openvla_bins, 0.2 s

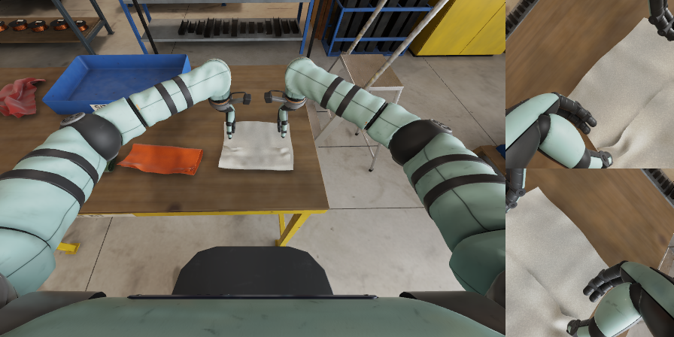R 98 -123 643, -3 86 50, -2 -51 86, 36, tips 13 15 104, 18 64 105, 4 64 105. L -73 -119 642, 3 86 51, -2 51 -86, 36, tips 12 -15 105, 18 -63 105, 3 -63 106. Base. Head 0 55. Camera 556, 0 -52 -86

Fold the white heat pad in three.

128 119 134 148 129 129 114 128 128 128 128 128 128 128 128 128 127 118 134 148 128 128 113 128 128 128 128 128 128 128 128 128 128 128 128 128 128
